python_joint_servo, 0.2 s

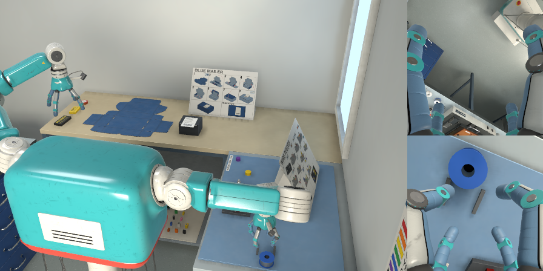R joints -5 91 -27 114 -103 60 140, 268 -514 94, -1 0 -100, 41 91 0, 67, tips 0 -40 123, 40 0 123, 0 40 123, -40 0 123. L joints 91 73 -55 100 -69 112 -37, 415 308 486, 0 0 -100, 0 -100 0, 126, tips 0 73 123, 73 0 123, 0 -73 123, -73 0 123. Torso joints 601. Base. Camera -877 -560 1175, 85 20 -49, 23 -97 0
right.servo_j([-0.095, 1.587, -0.478, 1.987, -1.804, 1.051, 2.437])
right.gripper.move(0.067)
right.move_thumb(0.000, -0.040, 0.123)
right.move_index(0.040, 0.000, 0.123)
right.move_middle(0.000, 0.040, 0.123)
right.move_ring(-0.040, 0.000, 0.123)
left.servo_j([1.593, 1.268, -0.952, 1.742, -1.210, 1.962, -0.640])
left.gripper.move(0.126)
left.move_thumb(0.000, 0.073, 0.123)
left.move_index(0.073, 0.000, 0.123)
left.move_middle(0.000, -0.073, 0.123)
left.move_ring(-0.073, 0.000, 0.123)
torso.move(0.601)
base.move(0.000, 0.000, 0.000)

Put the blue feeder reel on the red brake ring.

right.servo_j([-0.191, 1.634, -0.483, 2.000, -1.811, 0.942, 2.319])
right.move_thumb(0.000, -0.039, 0.123)
right.move_ring(-0.040, 0.000, 0.124)
